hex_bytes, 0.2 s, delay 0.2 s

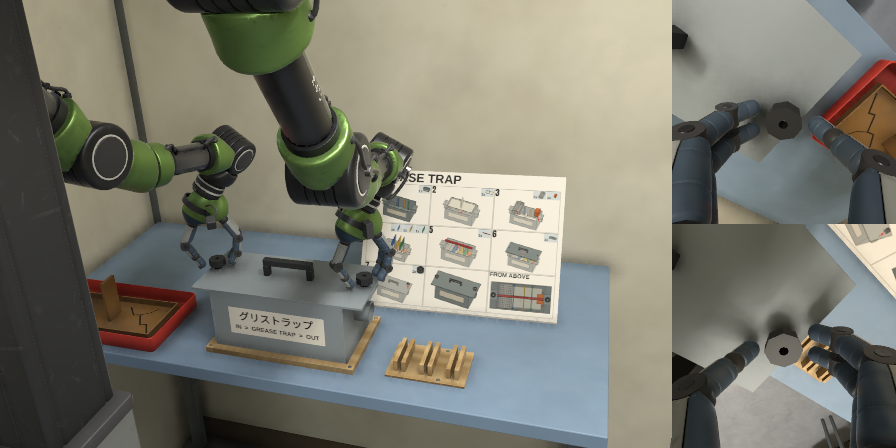R 14 669 1201, 5 100 3, 90 -6 44, 45, tips 0 -32 145, 12 30 146, -12 30 146. L -285 667 1308, 6 100 3, -97 7 -22, 44, tips 0 32 145, 12 -30 147, -12 -30 146. Base. Camera 831, -3 42 91, 100 6 0

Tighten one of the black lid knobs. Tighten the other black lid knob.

7F580380380684528AA518008008008008008008008008007FB7F38067FF7A32ABA55800800800800800800800800800800800800
